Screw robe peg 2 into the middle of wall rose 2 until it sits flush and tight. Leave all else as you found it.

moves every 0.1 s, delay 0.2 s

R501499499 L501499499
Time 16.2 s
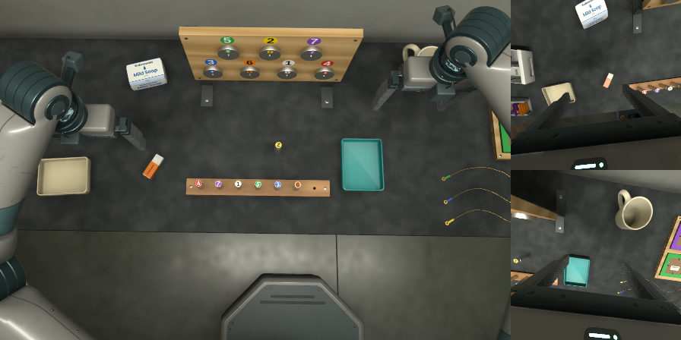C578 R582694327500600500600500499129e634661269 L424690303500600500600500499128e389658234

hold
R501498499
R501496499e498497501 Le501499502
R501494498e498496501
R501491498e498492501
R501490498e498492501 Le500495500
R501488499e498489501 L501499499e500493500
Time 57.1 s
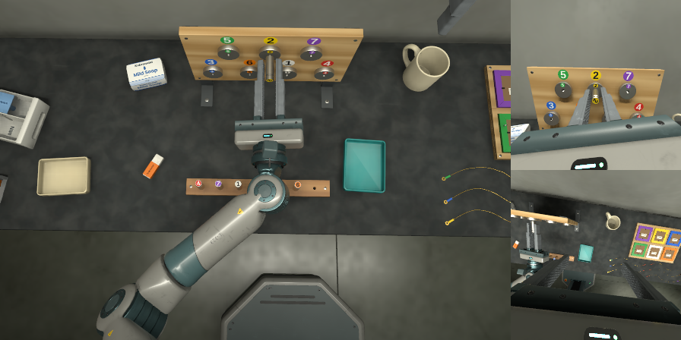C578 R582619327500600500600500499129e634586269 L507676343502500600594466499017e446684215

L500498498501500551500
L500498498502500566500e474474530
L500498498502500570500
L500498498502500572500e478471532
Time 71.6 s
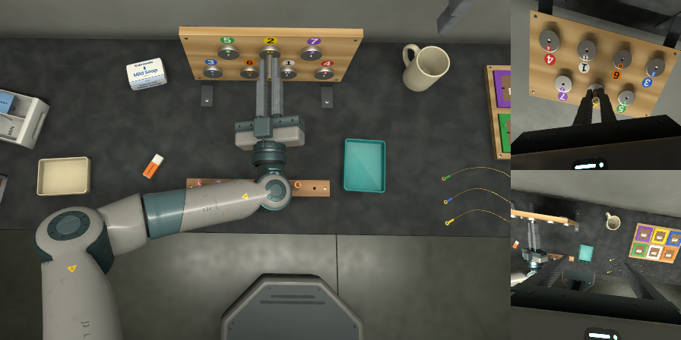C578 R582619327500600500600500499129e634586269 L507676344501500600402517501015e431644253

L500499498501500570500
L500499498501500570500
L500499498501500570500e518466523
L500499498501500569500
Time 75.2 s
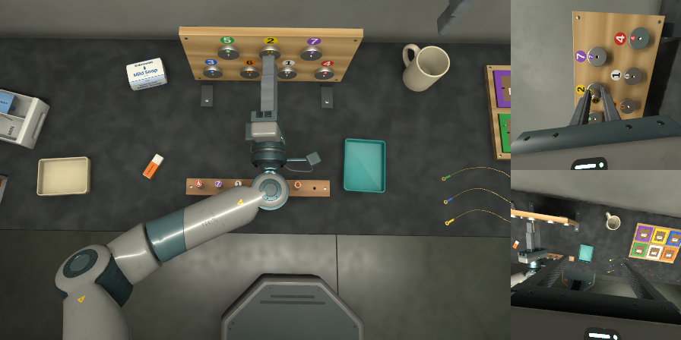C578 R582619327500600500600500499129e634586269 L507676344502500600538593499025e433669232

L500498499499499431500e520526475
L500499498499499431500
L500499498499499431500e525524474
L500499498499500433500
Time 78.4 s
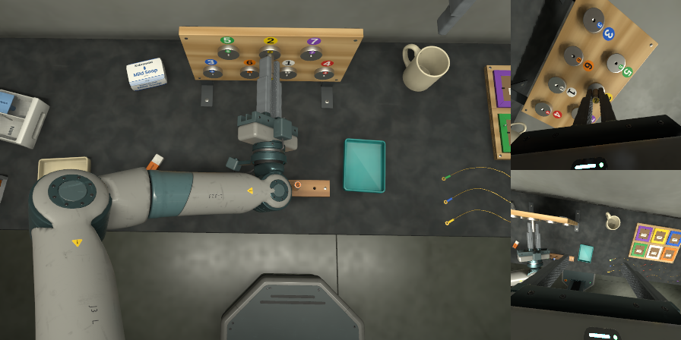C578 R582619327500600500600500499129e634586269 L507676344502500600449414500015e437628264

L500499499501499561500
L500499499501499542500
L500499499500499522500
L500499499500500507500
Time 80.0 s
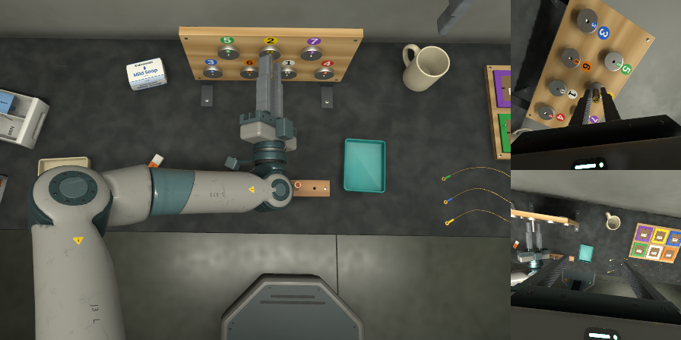C578 R582619327500600500600500499129e634586269 L507676344501501600418443501025e434634260

L500499498500500429500
L499498499500500429500e494531477
L500499498499500429500
L500498499499500429500e499530477
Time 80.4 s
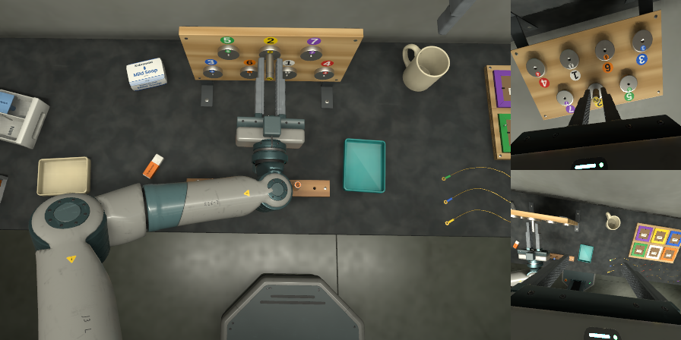C578 R582619327500600500600500499129e634586269 L507676344501501600401512501025e431645252

L500499499499500429500
L500499499500500428500e503530476
L500499498500500428500
L500499498500500429500e507529477
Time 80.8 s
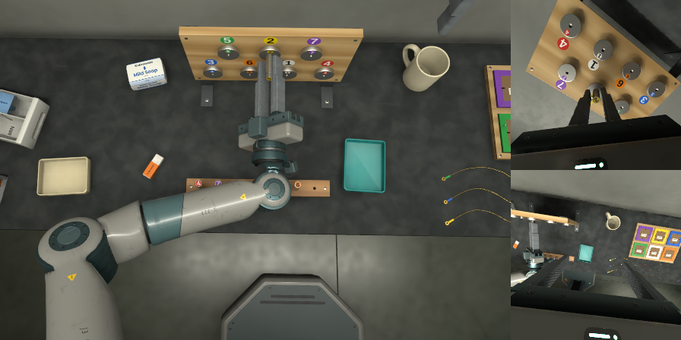C578 R582619327500600500600500499129e634586269 L507676344501501600442582500025e430656244

L500499498499500429500
L500499499499500429500
L500499499499500429500e513528475
L500499499499500429500
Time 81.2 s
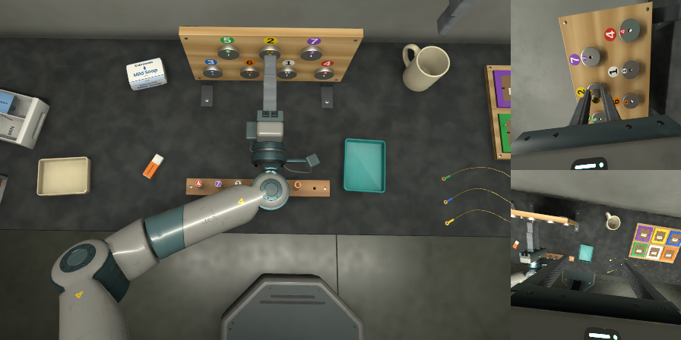C578 R582619327500600500600500499129e634586269 L507676344502500600522598499025e432666235

L500498498499500429500e517526475
L500499498499500429500
L499498498499500429500e522526474
L500499498499500428500
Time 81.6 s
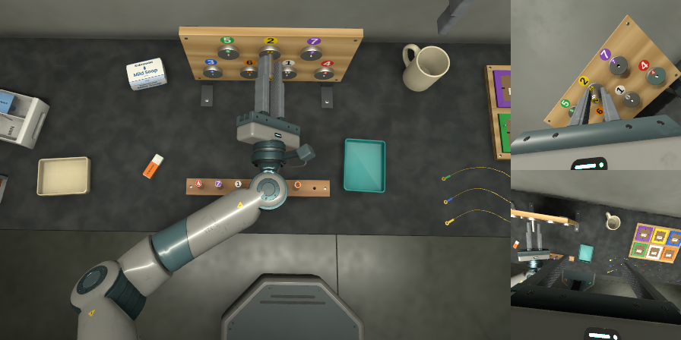C578 R582619327500600500600500499129e634586269 L507676344502500600587550498025e437675226

L500499499499499429500e528525474
L500499499499499431500
L499499499499500440475
L499499498500500476500e512507491
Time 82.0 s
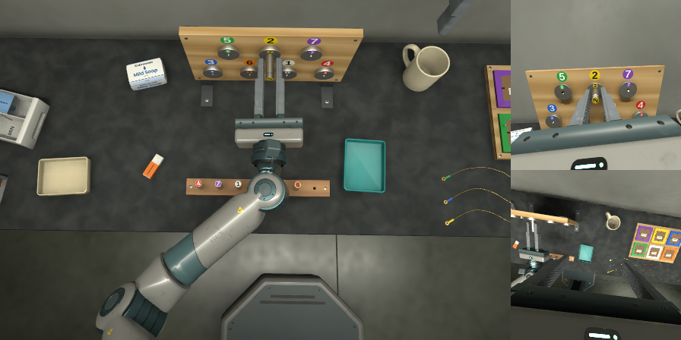C578 R582619327500600500600500499129e634586269 L507676344501500600595470499025e446684216

L499499498501500517500
L500499498502500551500e476481525
L500499498502500565500
L500499498502500570500e473473533
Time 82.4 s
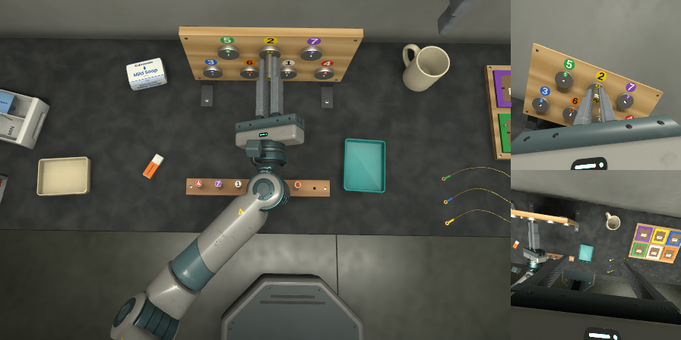C578 R582619327500600500600500499129e634586269 L507676344501500600594467499015e446684216

L500499498502500571500
L500499498502500571500e478471531
L500499498502501571500
L500499498501501571500
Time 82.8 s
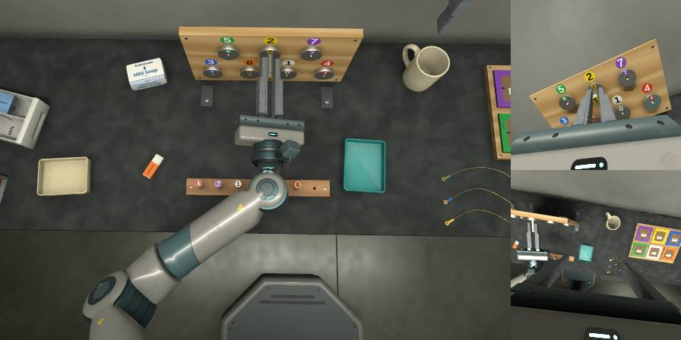C578 R582619327500600500600500499129e634586269 L507676344501500600589546499015e437675226

L500499498501501570500e487471529
L500499498501501570500
L500499498501501570500e491469529
L500499498501501570500
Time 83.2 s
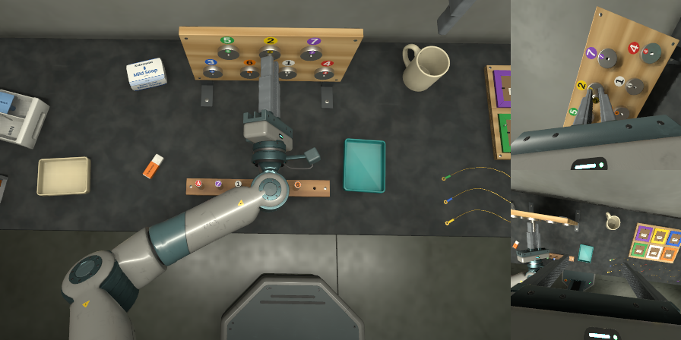C578 R582619327500600500600500499129e634586269 L507676344501500600517599500015e432666235

L500499498501501570500e496469527
L500499498501501570500
L500499498501501571500e499468527
L500499498501500571500
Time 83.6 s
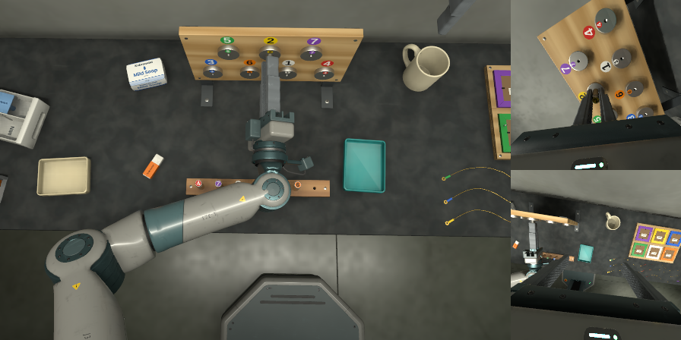C578 R582619327500600500600500499129e634586269 L507676344501500600448585501015e430656243

L500499498501500571500
L500499498501500570500e505468525
L500499498501500570500
L500499498501500570500
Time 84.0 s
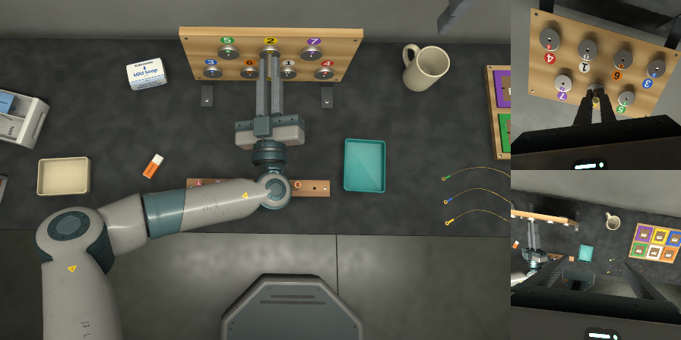C578 R582619327500600500600500499129e634586269 L507676344501500600402519501015e430646251

L500499498501500570500e513467525
L500499498501500570500
L500499498501500570500
L500499498501500568500e519467522
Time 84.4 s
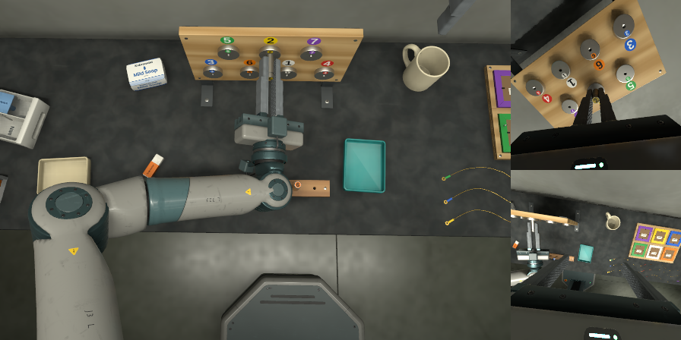C578 R582619327500600500600500499129e634586269 L507676344501500600425434501015e433635260

L500498499501500563500
L501498499501499544500
L501498499500499524500
hold
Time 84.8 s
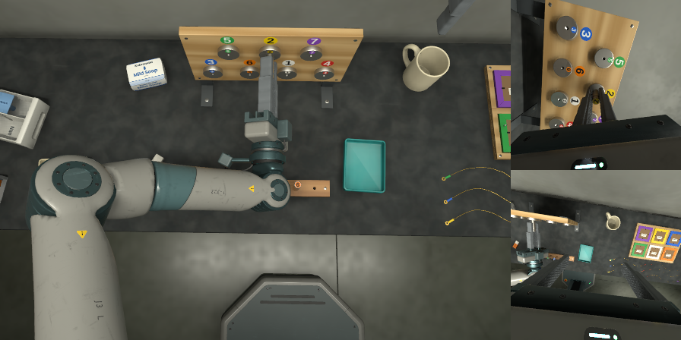C578 R582619327500600500600500499129e634586269 L506676344501500600481402500016e439624266

hold
hold
L502499499500500484510
L502499499500500467500
L501499499499500451500e487524486
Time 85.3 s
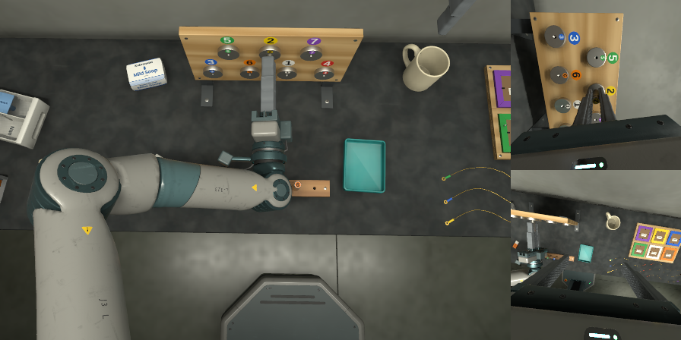C578 R582619327500600500600500499129e634586269 L507676344501500600481402500025e439624267

L499498498499500446500
L498498498500500444500
L499498498500500444500
L499499499500500445500e491526482
